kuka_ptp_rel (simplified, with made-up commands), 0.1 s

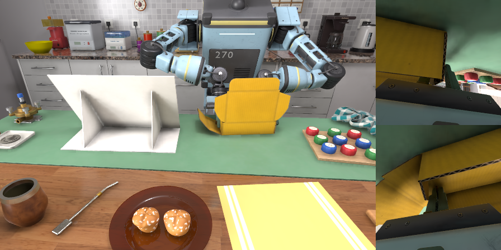R joints 104 29 -104 113 38 -74 93, 504 -82 22, 51 6 -86, -8 100 2, 3. L joints 80 35 -87 123 10 -96 89, 479 136 28, 70 12 -71, -11 99 6, 30. Torso joints 400. Base. Camera 1360 -162 442, -89 -6 -44, -7 100 0

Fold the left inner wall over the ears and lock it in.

R: GRIP(3.8)
L: PTP_REL {A1 -0.26, A2 0.30, A3 -0.13, A4 -0.05, A5 -0.31, A6 0.37, A7 0.07}
L: GRIP(29.6)
